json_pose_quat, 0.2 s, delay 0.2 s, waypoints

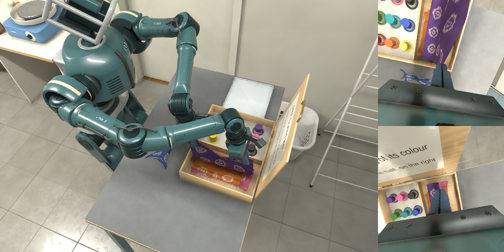R 667 -114 204, 33 0 -95, 1 -100 0, 2. L 470 -112 203, 20 0 -98, 1 -100 0, 2. Base. Camera 722 -656 1091, -27 55 -79, 92 39 -5
{"right": {"position": [0.667, -0.114, 0.204], "rotation": [0.000, -0.986, -0.005, -0.166], "gripper": 0.002}, "left": {"position": [0.470, -0.112, 0.203], "rotation": [0.001, -0.995, -0.005, -0.102], "gripper": 0.002}, "base": [0.000, 0.000, 0.000]}

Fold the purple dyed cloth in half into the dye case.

{"right": {"position": [0.667, -0.140, 0.177], "rotation": [-0.001, -0.986, 0.008, -0.165], "gripper": 0.000}, "left": {"position": [0.470, -0.140, 0.177], "rotation": [0.001, -0.995, 0.006, -0.103], "gripper": 0.000}}
